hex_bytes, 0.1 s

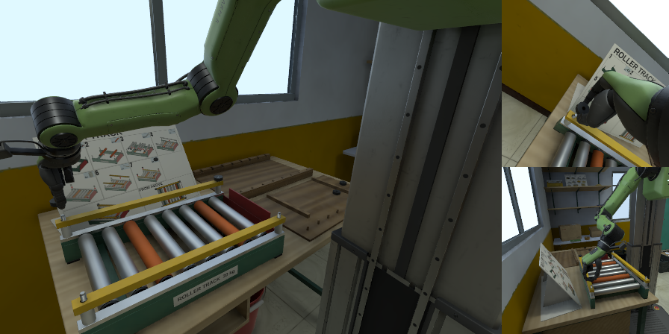R -414 280 520, -4 100 5, -68 -7 73, 12, tips 15 29 124, 15 67 126, 7 45 63, -10 42 56. Base. Camera 445, 1 34 94, 100 -4 0

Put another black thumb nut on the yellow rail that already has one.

7F48018558127F77FFFFF800800800800800800800800800800800800800800800
